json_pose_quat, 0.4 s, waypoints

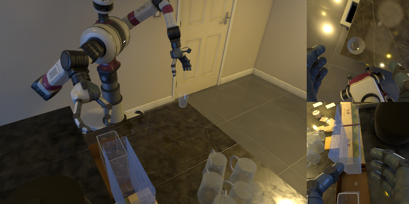R 386 -800 410, 52 -55 -66, -73 -68 0, 47, tips 0 -34 144, 23 31 146, 0 31 146, -23 30 147. L 554 -41 248, 29 -24 -92, -48 -87 8, 112, tips 0 66 145, 23 -64 146, 0 -64 146, -23 -64 146. Camera 696 -1258 873, -21 79 -58, 97 25 0
{"right": {"position": [0.386, -0.800, 0.410], "rotation": [0.163, 0.834, -0.363, 0.381], "gripper": 0.047, "thumb": [0.000, -0.034, 0.144], "index": [0.023, 0.031, 0.146], "middle": [0.000, 0.031, 0.146], "ring": [-0.023, 0.030, 0.147]}, "left": {"position": [0.554, -0.041, 0.248], "rotation": [0.085, 0.952, -0.236, 0.175], "gripper": 0.112, "thumb": [0.000, 0.066, 0.145], "index": [0.023, -0.064, 0.146], "middle": [0.000, -0.064, 0.146], "ring": [-0.023, -0.064, 0.146]}}

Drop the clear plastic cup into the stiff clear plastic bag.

{"right": {"position": [0.436, -0.858, 0.408], "rotation": [0.169, 0.832, -0.362, 0.385], "gripper": 0.050, "index": [0.023, 0.033, 0.146], "middle": [0.000, 0.033, 0.146], "ring": [-0.023, 0.033, 0.146]}, "left": {"position": [0.560, -0.059, 0.138], "rotation": [0.025, 0.962, -0.259, 0.084], "gripper": 0.113, "thumb": [0.000, 0.066, 0.144]}}
